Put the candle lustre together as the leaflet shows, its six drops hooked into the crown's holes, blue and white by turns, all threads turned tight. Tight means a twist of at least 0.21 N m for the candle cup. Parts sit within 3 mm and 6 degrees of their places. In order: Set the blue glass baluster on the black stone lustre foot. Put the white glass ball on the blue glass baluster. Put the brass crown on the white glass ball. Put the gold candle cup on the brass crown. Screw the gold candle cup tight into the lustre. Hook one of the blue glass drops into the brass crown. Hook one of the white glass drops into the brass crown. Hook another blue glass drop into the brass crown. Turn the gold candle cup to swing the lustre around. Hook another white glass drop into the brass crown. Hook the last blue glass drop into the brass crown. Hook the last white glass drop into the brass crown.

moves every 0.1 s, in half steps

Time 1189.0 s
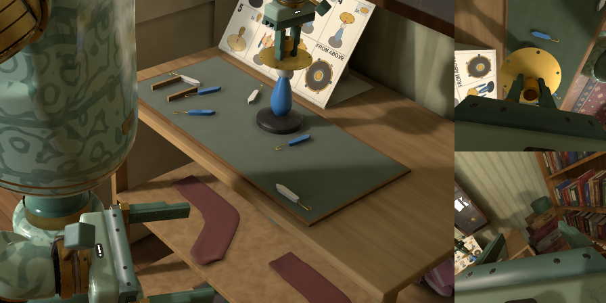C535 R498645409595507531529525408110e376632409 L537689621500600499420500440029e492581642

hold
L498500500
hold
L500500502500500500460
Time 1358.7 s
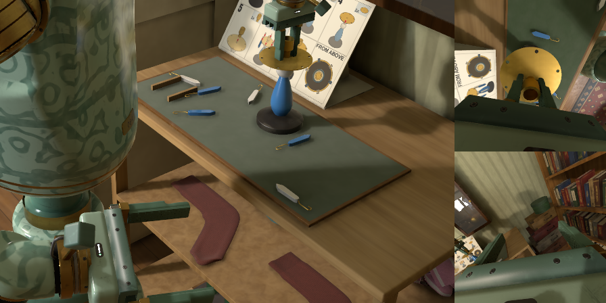C535 R498645409595507531529525408110e376632409 L537689621500600499420500440029e491582642

L500502500500500500515
hold
hold
L498500500
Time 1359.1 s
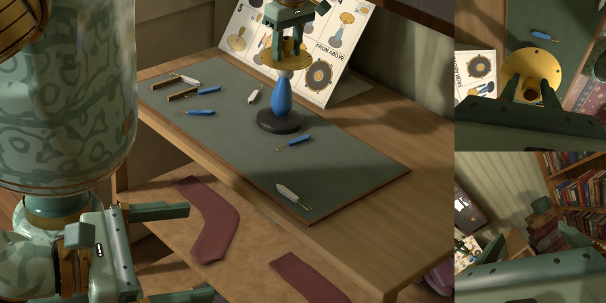C535 R498645409595507531529525408110e376632409 L537689621500600499420500440044e491582642

L498500500500500500460
L500500500500500500460
L500500500500500500471
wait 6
L500502500
hold
hold
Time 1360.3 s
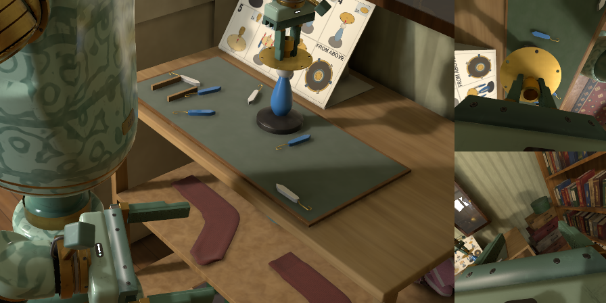C535 R498645409595507531529525408110e376632409 L537689621500600499420500440029e491582642

L500502500500500500515
hold
hold
hold
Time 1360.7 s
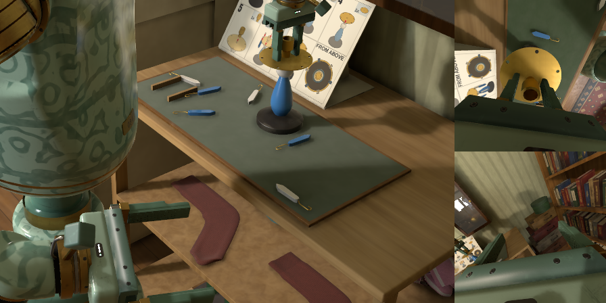C535 R498645409595507531529525408110e376632409 L537689621500600499420500440044e491582642

L500500500500500500460
L500500500500500500460
L500502500500500500471
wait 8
L500502500500500500515
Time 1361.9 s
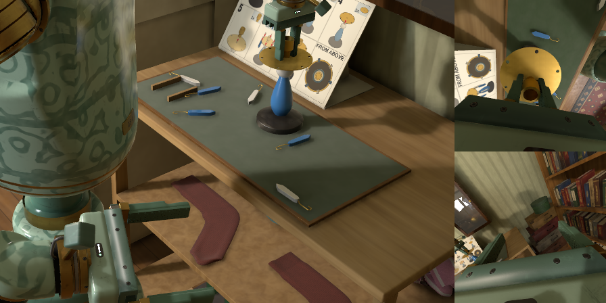C535 R498645409595507531529525408110e376632409 L537689621500600499420500440029e492582642

hold
L500500500
hold
L498500500500500500460
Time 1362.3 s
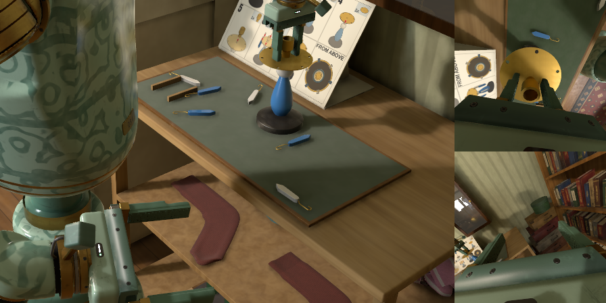C535 R498645409595507531529525408110e376632409 L537689621500600499420500440044e492582642

L498500500500500498460
L500500500498500500461
hold
L500500500500500500500
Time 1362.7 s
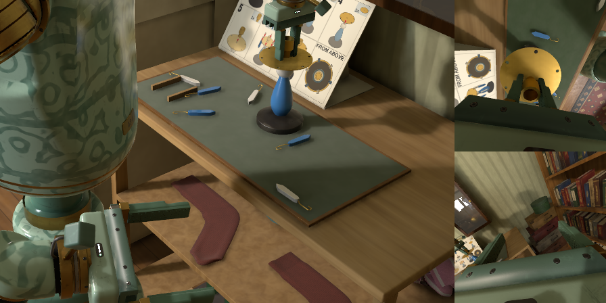C535 R498645409595507531529525408110e376632409 L537689621500600499420500440029e491582642

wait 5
L500502500
hold
hold
L500502500500500500515
hold
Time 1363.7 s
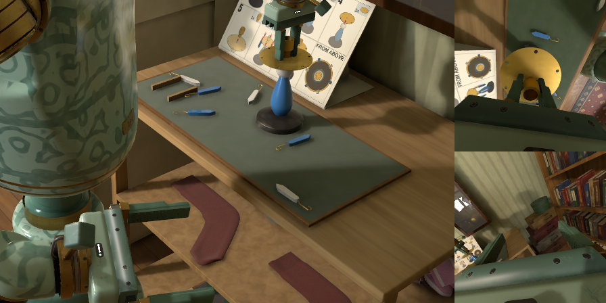C535 R498645409595507531529525408110e376632409 L537689621500600499420500440042e491582642

hold
L498500500
L498500500500500500460
L498500500500500500460
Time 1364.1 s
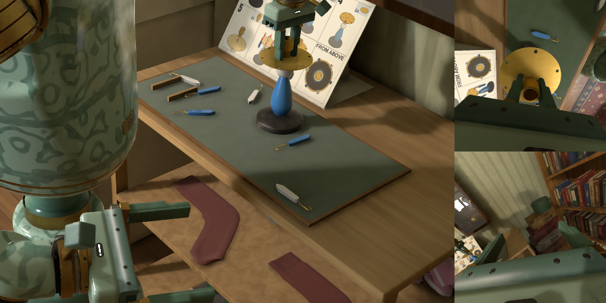C535 R498645409595507531529525408110e376632409 L537689621500600499420500440029e491582642

L500500500500500500471
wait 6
L500502500
hold
hold
L500502500500500500515
hold
hold
L498500500
hold
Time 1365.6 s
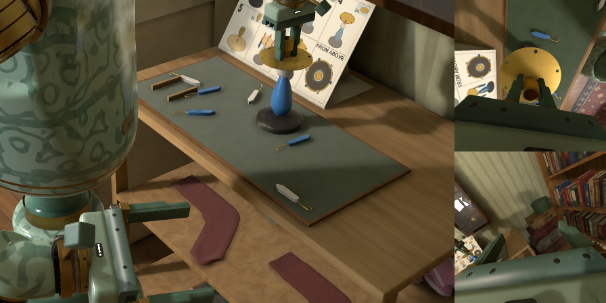C535 R498645409595507531529525408110e376632409 L537689621500600499420500440034e491582642

hold
hold
L500500502500500500460
L500500502500500500460
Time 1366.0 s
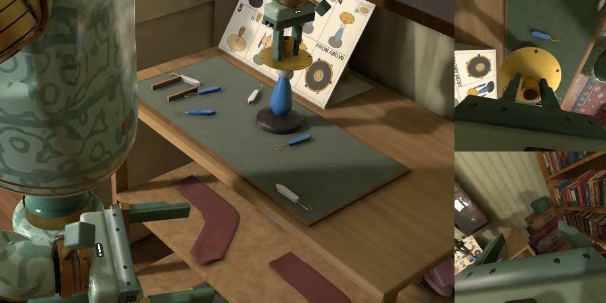C535 R498645409595507531529525408110e376632409 L537689622500600499420500440029e491582642

L500500500500500500461
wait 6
L500502500
hold
hold
hold
L500502500500500500515
hold
